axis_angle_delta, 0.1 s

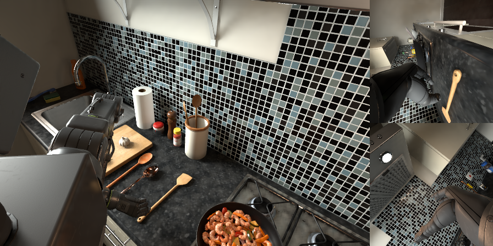R 556 -114 505, 11 98 15, 99 -12 4, 81, tips 13 -10 103, 18 89 104, 3 90 105, -11 90 102, -24 88 86. L 156 352 61, 57 54 -61, -71 71 -4, 14, tips 13 -21 105, 12 -58 105, 5 -37 63, -8 -34 55, -18 -33 50. Camera 255 -126 785, 8 81 -59, 100 -8 2

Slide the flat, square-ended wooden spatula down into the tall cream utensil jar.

right position: 0.0 0.0 0.0; rotation: 0.12 -0.97 -0.20 0.1
left position: 0.1 0.2 -1.1; gripper: 1.4; thumb: 0.0 0.0 0.0; index: 0.0 0.0 0.0; middle: 0.0 0.0 0.0; ring: 0.0 -0.1 0.1; little: 0.0 0.0 0.0
